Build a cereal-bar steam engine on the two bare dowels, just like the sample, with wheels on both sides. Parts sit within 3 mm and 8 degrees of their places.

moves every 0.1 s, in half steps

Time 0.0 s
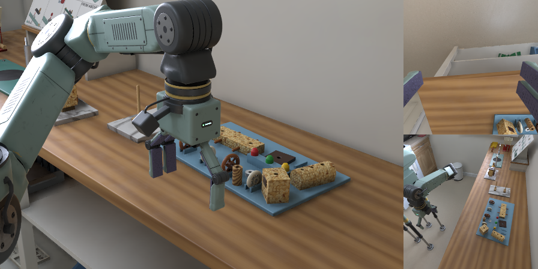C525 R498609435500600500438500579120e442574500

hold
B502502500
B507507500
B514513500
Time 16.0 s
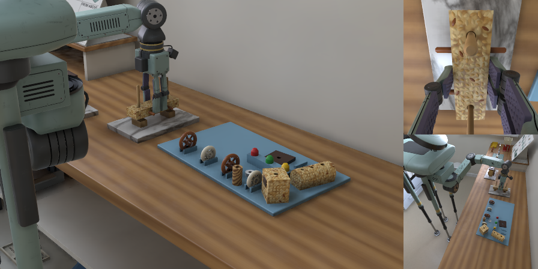C525 R469646619500600500569501427044e390595578

R500518500
R500508500
hold
hold
R499500498499500498514
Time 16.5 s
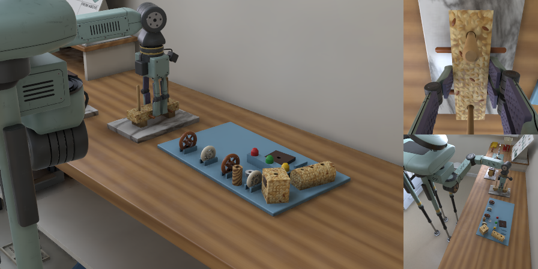C525 R469648619500600500569500427044e389596578

hold
R500500500500500500500
hold
hold
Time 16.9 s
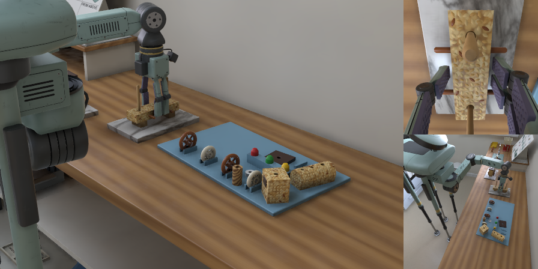C525 R469648619500600500569500427058e389597578

hold
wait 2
R500486500
R500470500
R500446500
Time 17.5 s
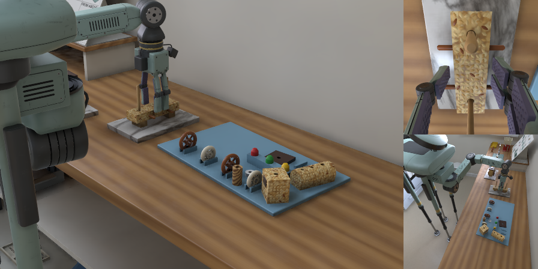C525 R469643619500600500569500427058e389595578

R500428500
R500416500
R502412499
R506426494500498500500
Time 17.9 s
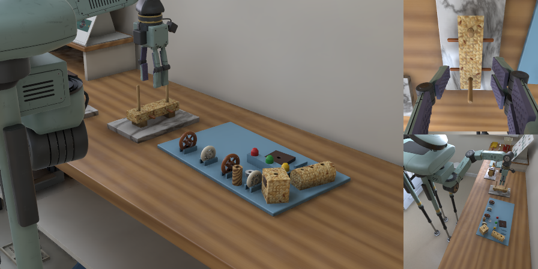C525 R470625618500600500569500427058e392587576

R511444487500496500508
R519464473498492501500
R530484457498488501500
R542500441500486500500
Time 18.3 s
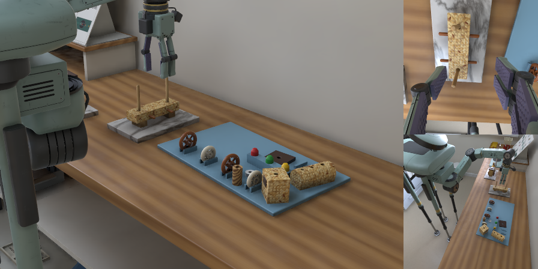C525 R475619611500600500574500432066e395581575

R549508430500482500500
R554514422500480500500e521492504
R561516414500478500500e530514520
R564516412500476500500e537508520
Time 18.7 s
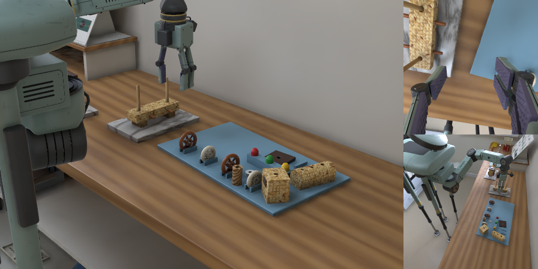C525 R487621593500600501583500445066e400580576

R564516412500476500500
R560516412497476499500e547496514
R560516412497476499500e556508521
R562516415499476498500e563502517
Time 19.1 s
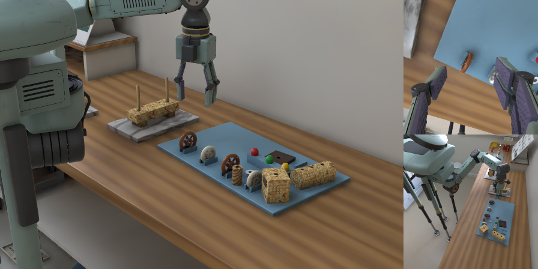C525 R501625574500600500592500461066e410580580

R564514412499476498500e573508518
R563514413500478500500e578510515
R564516412500478500500e587516514
R563516410499476498500e586506505
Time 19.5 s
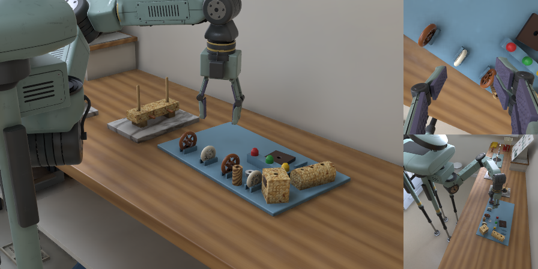C525 R515628554500600501597500477066e428581583

R562516411497476499500e589506502
R561514414499476498500e595510496
R562514415499476498500e594506487
R563516413499476498500e599516484
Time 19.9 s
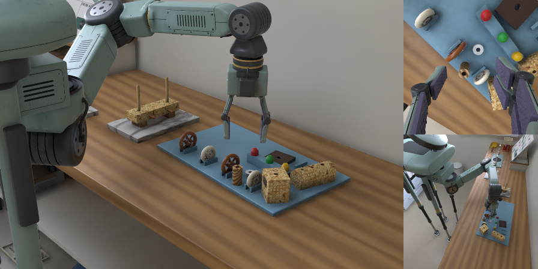C525 R528632535500600500600500496066e449582581

R559514415500478500500e597512476
R550514427500480500500e576500472
R542512441499484498500
R534518455499488498500
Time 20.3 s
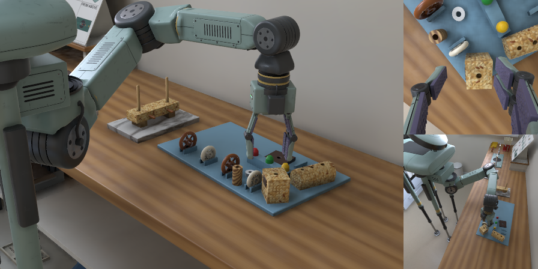C525 R539635520499600500600501509066e467583575

R526526464499490498500
R516530477
R507528489
R502516499
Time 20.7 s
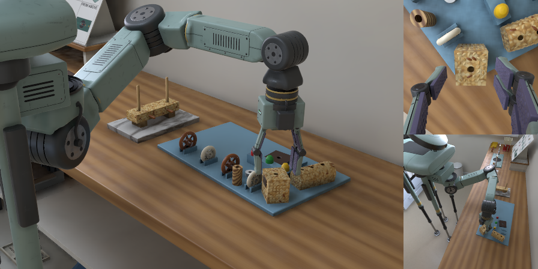C525 R542641516500600500599500513066e473584573

hold
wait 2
R500502500
R499506503
R499506503
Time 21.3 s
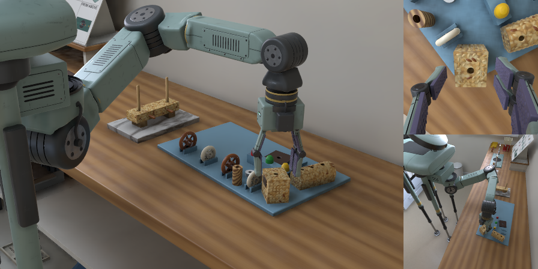C525 R542642516500600500599500513066e472584573

R500506500
R500506500
R500506500
R500506500
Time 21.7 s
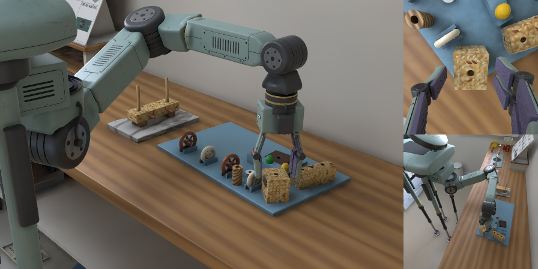C525 R542643516500600500599500513066e472585574

R500508500
R500510500
R500510500
R500510500
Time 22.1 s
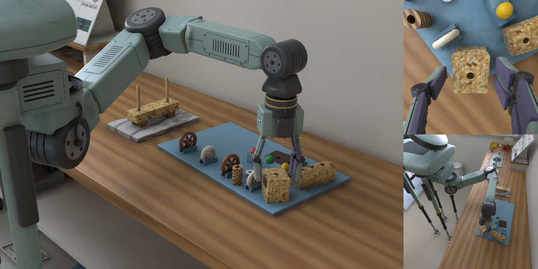C525 R542645516500600500599500513066e473586574

R500512500
R500512500
R500510500
R500508500
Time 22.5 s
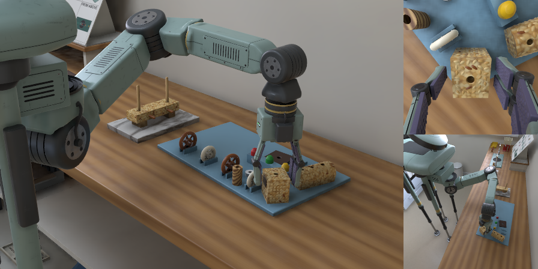C525 R542647516500600500599500513066e473587574

hold
hold
hold
R500500500500500500475
hold
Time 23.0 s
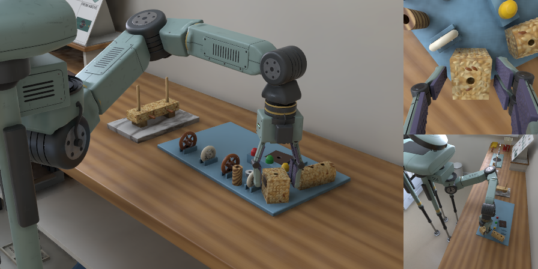C525 R542648516500600500599500513065e473587574

hold
hold
hold
hold
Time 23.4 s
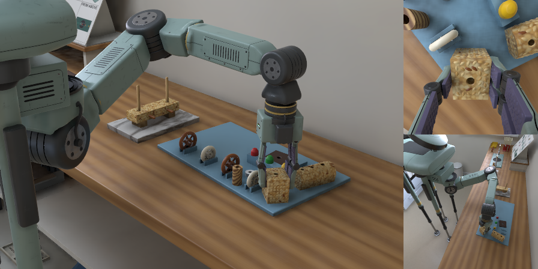C525 R542648516500600500599500513044e473587574

hold
hold
R500494500
R500484500
R500472500
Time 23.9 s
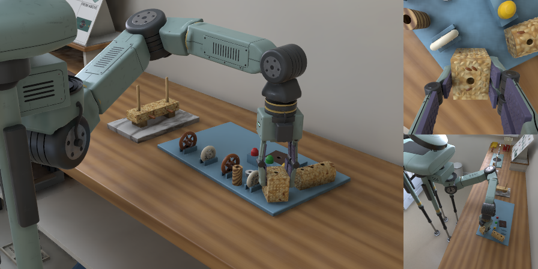C525 R542646516500600500599500513044e473586574

R500462500
R499450503
R496440505
R491446517e485486502
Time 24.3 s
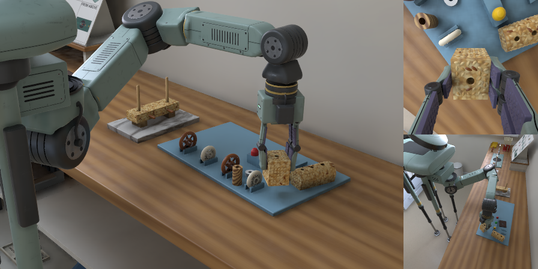C525 R542636516500600500599500513044e471581573

R482462533
R474478550
R465492562
R456500576
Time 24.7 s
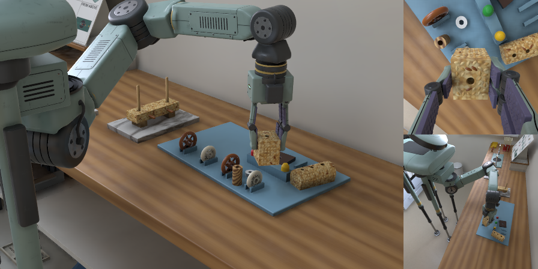C525 R536630527500600500599500513044e462581577

R452502588
R447502596e417524532
R447504596
R446504598
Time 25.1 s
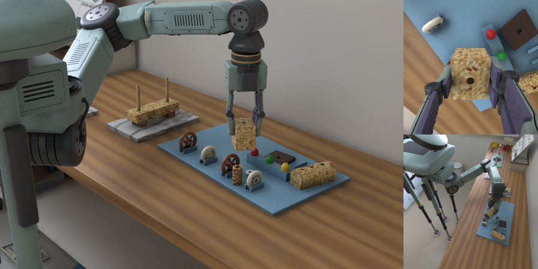C525 R525631547500600500599500513044e444586584

R447502596
R446502594
R445502597
R449502592e439526506
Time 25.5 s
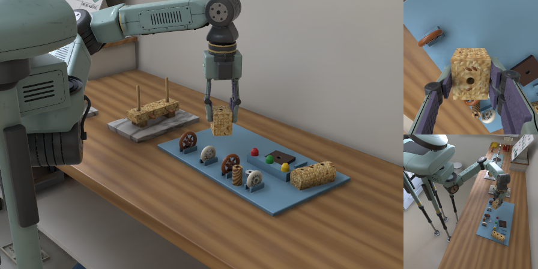C525 R513631568500600500599500513044e426590586

R454502584e442504496
R462508573e449482488
R467514559
R478530541
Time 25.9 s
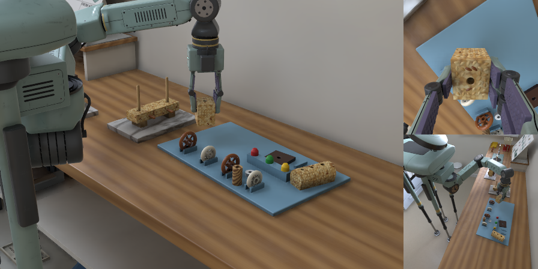C525 R504633584500600500599500513044e415590585

R489548525
R494556510
R497554502
R500542500
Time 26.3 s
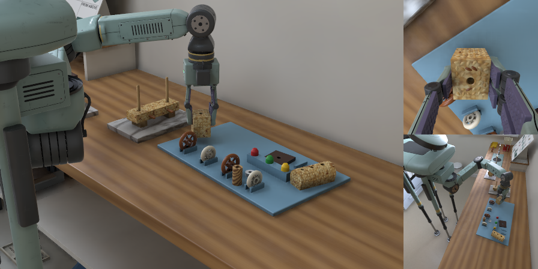C525 R502644588500600500599500513044e413596586

R500526500
R500510500
hold
R500500500
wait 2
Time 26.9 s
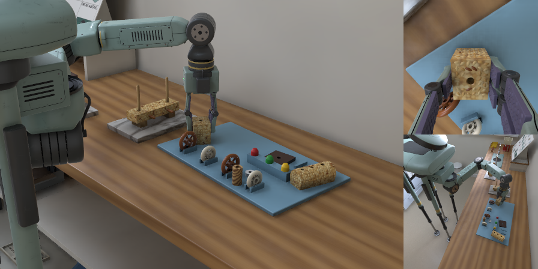C525 R502648588500600500599500513044e412597587

R502500499500500500514
hold
R500500500
hold
hold
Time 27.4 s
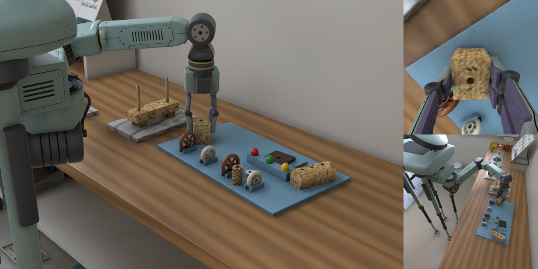C525 R502648588500600500599500513044e413597587

hold
hold
hold
hold
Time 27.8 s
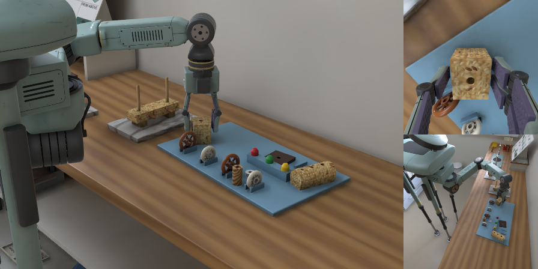C525 R502648588500600500599500513058e413597587

hold
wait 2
R500486500
R500468500
R499450498
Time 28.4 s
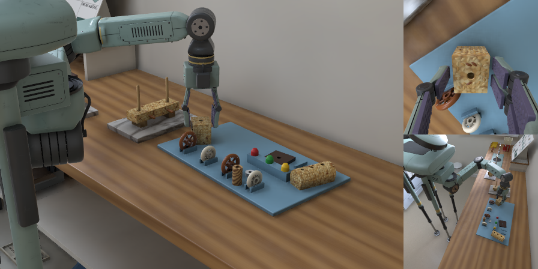C525 R502643588500600500599500513058e413596586

R499438498500504500500
R497446495500512500500
R496466489500520500463
R494486485500528500500
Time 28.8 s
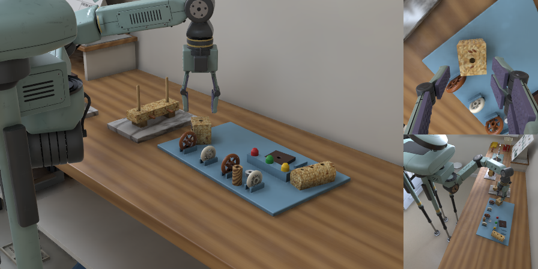C525 R502633586500600500600500502056e413591585

R492498482500532500500
R489502481500536500500
R488502479500538500500e487490494
R490504478498538501500e489484493
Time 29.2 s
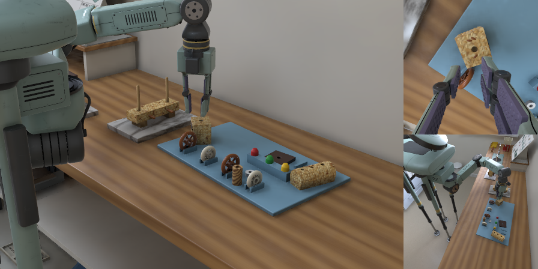C525 R499634582500600500597500474024e411591585

R491504480498538501500
R491504480500538500500
R491502480500538500500
R491502480500536500500
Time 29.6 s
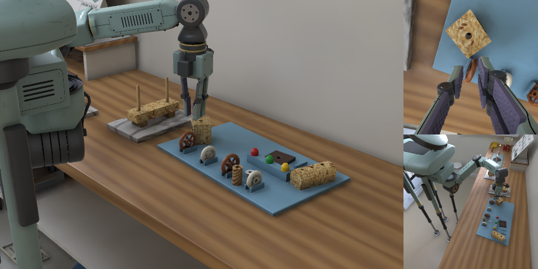C525 R497634577500600500585500447021e409592584

R491504480500538500500e489500497
R489504481500536500500e489482490
R490504483500532500500e489488493
R493512483500528500500
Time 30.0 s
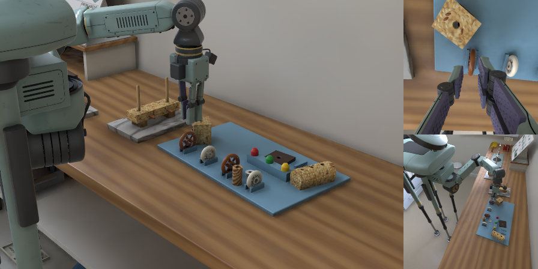C525 R495635573500600500569500427021e407591583

R496524489498522501500
R496528493498514501500
R498526497500506500500
R499516498
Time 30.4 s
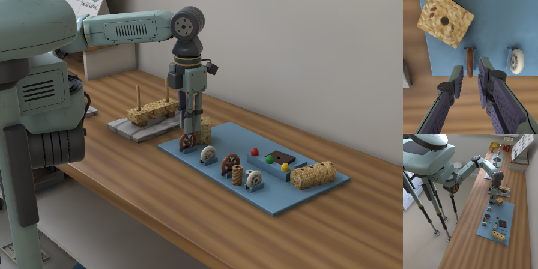C525 R494641572500600500562500421021e406595584

hold
hold
R501500502
R501502502
R500510500
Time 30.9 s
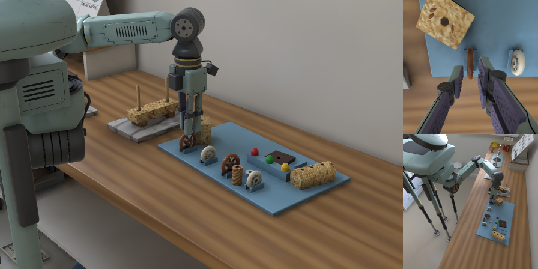C525 R495642572500600500562500421021e406595584

R498518501
R499520503
R501516502
R500508500
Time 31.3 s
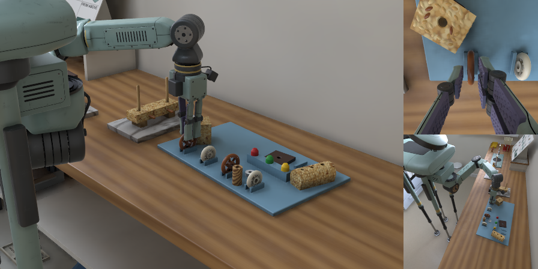C525 R495645572500600500562500421021e406597585

hold
hold
R500500500500500500488
hold
hold
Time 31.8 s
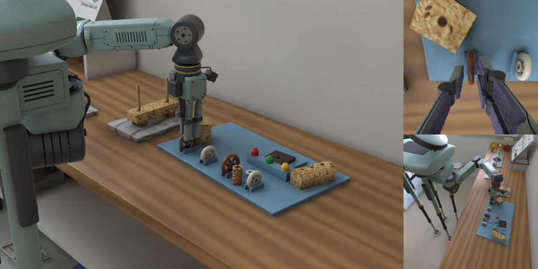C525 R494645572500600500562500421017e406597585

hold
hold
hold
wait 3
R500490500
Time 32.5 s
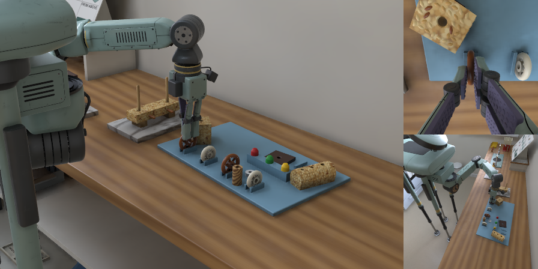C525 R494645572500600500562500421009e406597585

R500478500
R500464500
R500452500
R500438500
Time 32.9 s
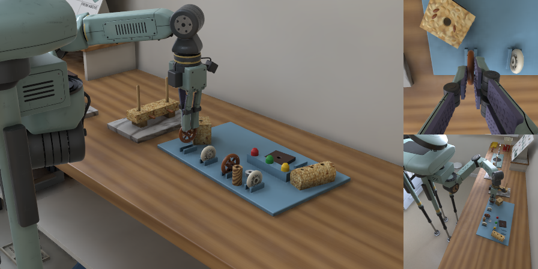C525 R494638572500600500562500422009e406593584

R499432503
R495434512500498500500
R488446523
R481460539
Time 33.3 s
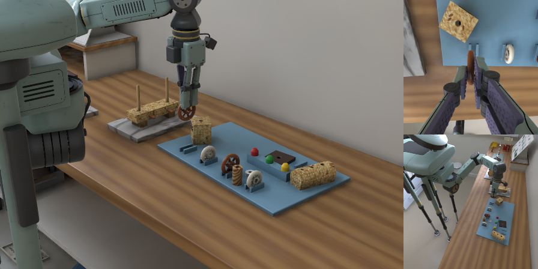C525 R493624575500600500563500422009e406587582

R476472554500498500500
R469480569500496500500e474490487
R461478585500496500500e470478480
R457476590501496502500
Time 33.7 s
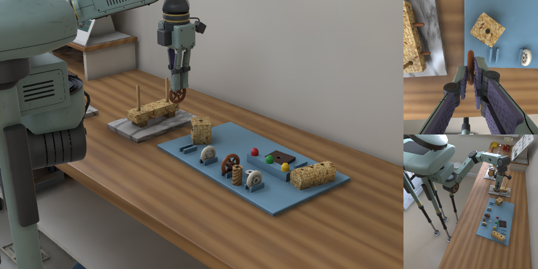C525 R486618589500600499564499423009e401585579

R457476592501496502500
R457478592500496500500
R456478595502496499500
R458480594503496501500
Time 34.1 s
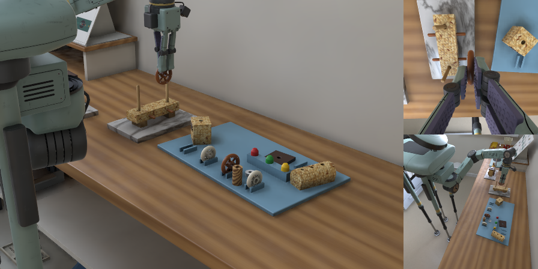C525 R477613610501600499567499425009e399585578

R460486590503496501500
R464492581
R469498566501498502500
R476504551
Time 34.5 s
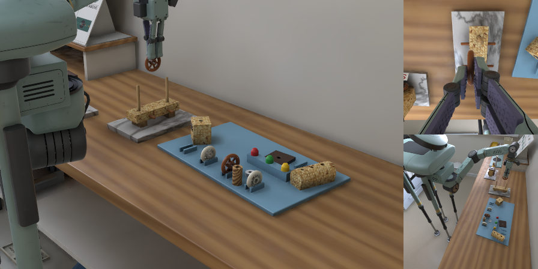C525 R469611627500600499568499427009e401585579

R484510537
R488512528
R491510521
R495506512
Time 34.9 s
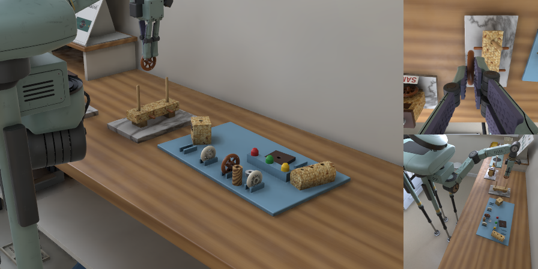C525 R465613634500600499568500427009e402586580

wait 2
R500500500
hold
R500506500
R502518499
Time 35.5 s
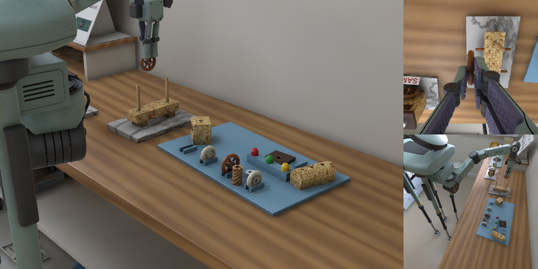C525 R465614635500600500568500427009e402586580

R500534500e487498494
R500550500e482500492
R499562498
R499576498
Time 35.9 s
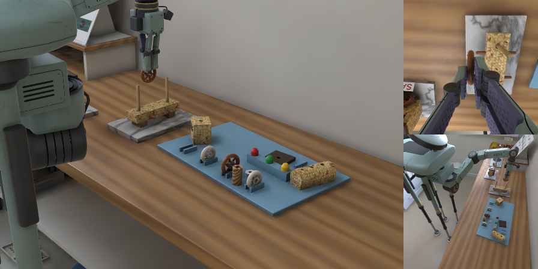C525 R465624634499600500568500427009e399588579

R500578500
R500570500
R500558500
R500542500
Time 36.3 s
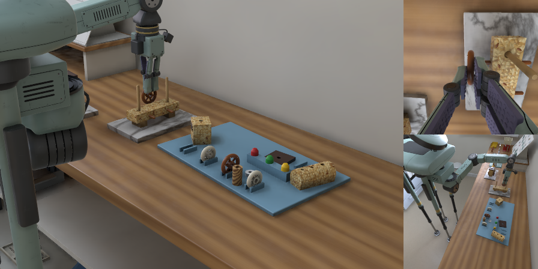C525 R465639634499600500569500427009e395595580

R502526499
R505514497
R508508493
R508502491
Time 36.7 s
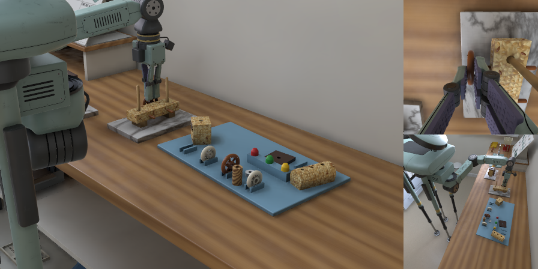C525 R466643634500600500568500427009e395597581

R508500491
R508500491
R508500491
R507498492
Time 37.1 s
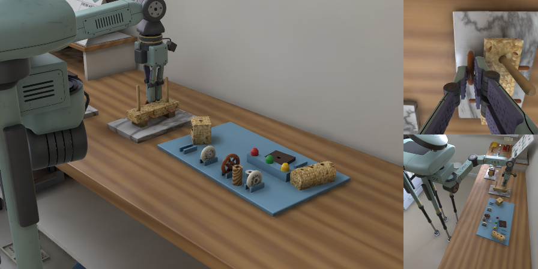C525 R468644632500600500568500427009e395597581

R506498494
R503500498
hold
hold
hold
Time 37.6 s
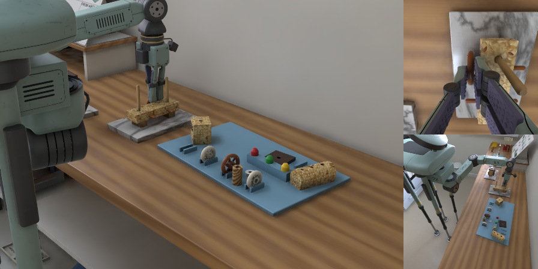C525 R469643631500600500568500427009e395597581

R500500500500500500503
hold
hold
hold
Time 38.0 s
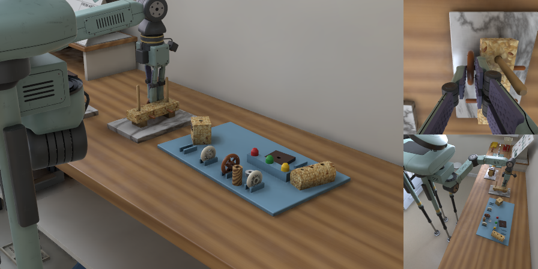C525 R469643631500600500568500427012e395597581

hold
hold
hold
R500486500
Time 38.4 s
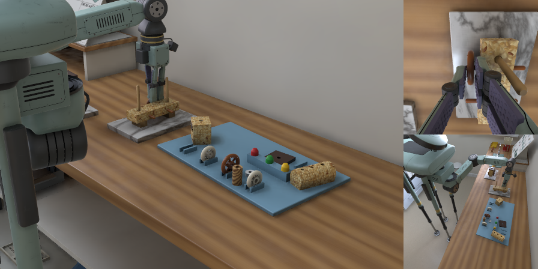C525 R469643631500600500568500427012e395597581

R500470500
R500446500
R500428500
R500422500
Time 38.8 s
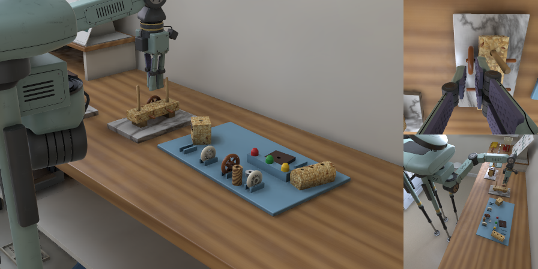C525 R469633631500600500568500427012e397592580

R501428497
R506442487
R514456473500500500509
R523478461
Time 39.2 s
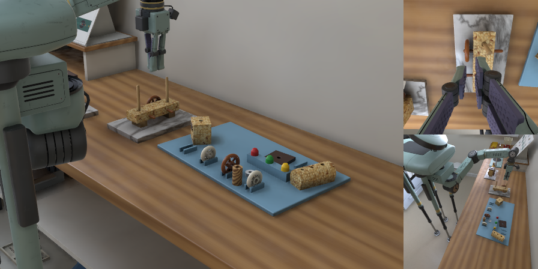C525 R470619628500600500568500427013e399585579

R528498449500502500500
R536510435
R545516423500502500500
R551518413
